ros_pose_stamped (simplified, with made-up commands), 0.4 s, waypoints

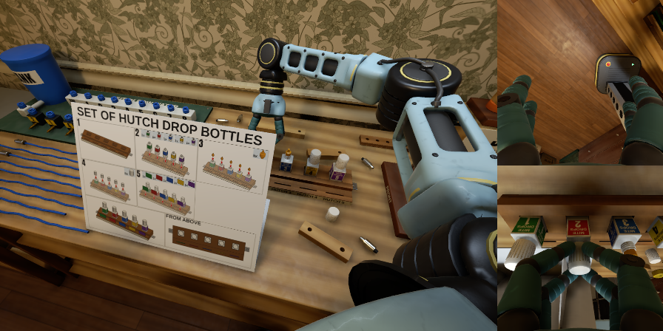R 492 -308 101, -34 31 -89, -68 -73 1, 6, tips 19 -13 130, 19 9 129, -19 9 130, -19 -9 130. L 329 402 242, 0 0 -100, 0 -100 0, 112, tips 19 66 131, 19 -66 131, -19 -66 131, -19 66 131. Base. Head -30 48. Camera 123 -41 518, 58 -34 -74, -51 -86 0
right_pose: {position: {x: 0.4919, y: -0.3078, z: 0.1014}, orientation: {x: -0.904, y: 0.356, z: 0.222, w: 0.084}}
right_gripper: {position: 0.0061}
right_thumb: {thumb_x: 0.0189, thumb_y: -0.0129, thumb_z: 0.1303}
right_index: {index_x: 0.0186, index_y: 0.0094, index_z: 0.1288}
right_middle: {middle_x: -0.0186, middle_y: 0.0085, middle_z: 0.1296}
right_ring: {ring_x: -0.0186, ring_y: -0.0091, ring_z: 0.1300}
left_pose: {position: {x: 0.3291, y: 0.4023, z: 0.2421}, orientation: {x: 1.000, y: 0.000, z: -0.001, w: 0.000}}
left_gripper: {position: 0.1117}
left_thumb: {thumb_x: 0.0186, thumb_y: 0.0661, thumb_z: 0.1311}
left_index: {index_x: 0.0186, index_y: -0.0661, index_z: 0.1310}
left_middle: {middle_x: -0.0186, middle_y: -0.0661, middle_z: 0.1310}
left_ring: {ring_x: -0.0186, ring_y: 0.0661, ring_z: 0.1310}
base: {forward: 0.0000, left: 0.0000, turn_left: 0.000}
head: {pan: -0.531, tilt: 0.830}

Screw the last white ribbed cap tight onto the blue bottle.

right_pose: {position: {x: 0.4906, y: -0.3062, z: 0.1021}, orientation: {x: -0.899, y: 0.361, z: 0.233, w: 0.087}}
right_gripper: {position: 0.0234}
right_thumb: {thumb_x: 0.0184, thumb_y: -0.0199, thumb_z: 0.1310}
right_index: {index_x: 0.0186, index_y: 0.0190, index_z: 0.1309}
right_middle: {middle_x: -0.0186, middle_y: 0.0202, middle_z: 0.1309}
right_ring: {ring_x: -0.0186, ring_y: -0.0190, ring_z: 0.1309}
left_pose: {position: {x: 0.3288, y: 0.4033, z: 0.2416}, orientation: {x: 1.000, y: 0.000, z: -0.001, w: 0.001}}
base: {forward: -0.0001, left: 0.0000, turn_left: 0.000}
